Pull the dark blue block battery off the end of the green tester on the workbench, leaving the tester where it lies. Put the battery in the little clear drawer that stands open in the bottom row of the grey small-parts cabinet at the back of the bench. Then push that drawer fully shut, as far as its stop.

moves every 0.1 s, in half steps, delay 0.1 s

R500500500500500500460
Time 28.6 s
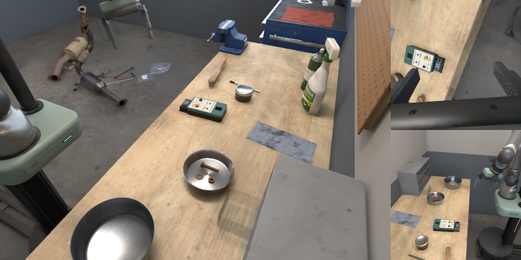C542 R450579441526592471404527500110e367509400

R504506501500500498460
R512514503501502496463
R526528504504506493500
R540546506507508489500
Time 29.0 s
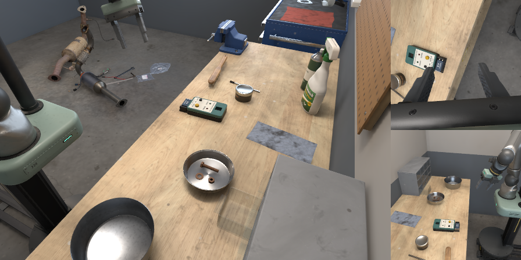C542 R453582441528592472405530503064e369510400

R552564507508510484500
R559574511509512480500
R565578512512514478500
R567582511512514478500
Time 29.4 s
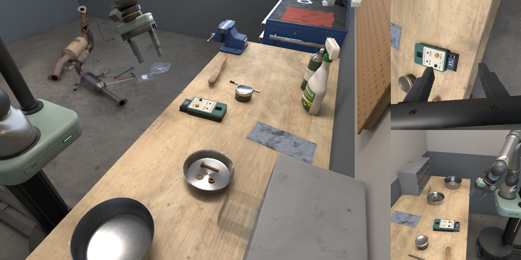C542 R466598443538589475411542514064e380513403

R565580510511512480500
R563578512511512480500
R557568510509512482500
R548556508508510484500
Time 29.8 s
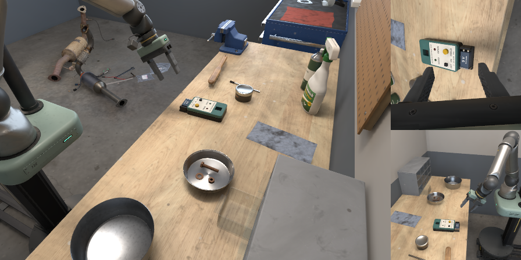C542 R480615446548585478419553526064e392519408

R533540506505506487500
R520524503504504493500
R510512502
R504504499500500498500
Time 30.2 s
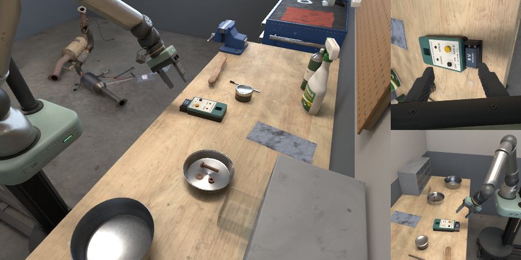C542 R485621447553582479424557531064e397523410

hold
hold
R504508501501500502493
R508518502502500507500
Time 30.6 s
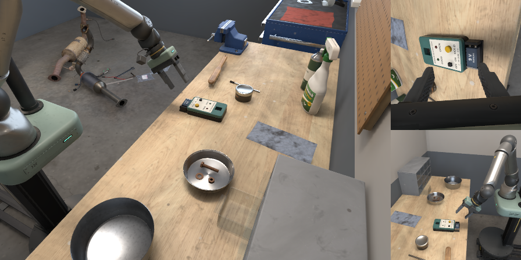C542 R485622447553582479424557531057e397523411

R514536501505500514500
R520548501507500520500
R524558504511500523500
R524560504511500523500
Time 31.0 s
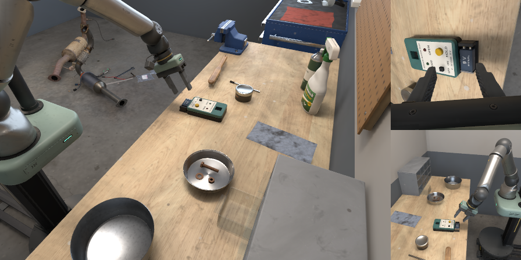C542 R489632447540590483417544534057e407530409

R518552502508500517497
R512542501505500512497
R504532501
R502528500
